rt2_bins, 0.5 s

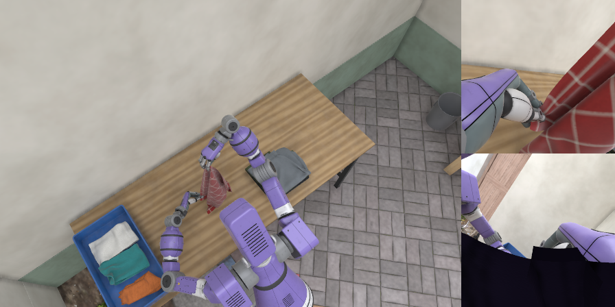R 520 -55 537, -6 43 -90, -21 88 43, 0, tips 15 54 119, 23 55 126, 4 55 126, -13 48 122. L 553 13 160, -25 -83 -50, -96 29 0, 0, tips 15 -46 125, 22 -53 126, 3 -46 125, -13 -47 122. Base. Camera -80 186 1983, 37 -22 -90, -60 -80 -5

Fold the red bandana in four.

0 141 121 132 137 128 115 255 128 128 128 128 128 128 128 128 128 128 128 128 139 162 146 146 119 134 255 128 128 128 128 128 128 128 128 128 128 128 128 128 128 128
